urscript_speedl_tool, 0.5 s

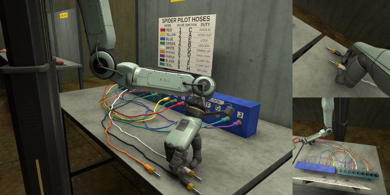R 124 408 575, 12 99 -7, -80 5 -60, 11, tips 22 35 129, 23 78 131, 8 52 90, -14 49 80. Base. Camera 415, 0 29 96, 100 0 0

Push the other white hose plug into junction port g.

speedl(in_tool([-0.001, 0.002, 0.014, -0.01, 0.01, 0.02]), a=5)
rq_move(251)
set_thumb([0.000, 0.010, 0.000])
set_index([0.002, -0.017, 0.001])
set_middle([0.000, 0.000, 0.000])
set_ring([0.000, 0.000, 0.000])
set_base([0.000, 0.000, 0.000])
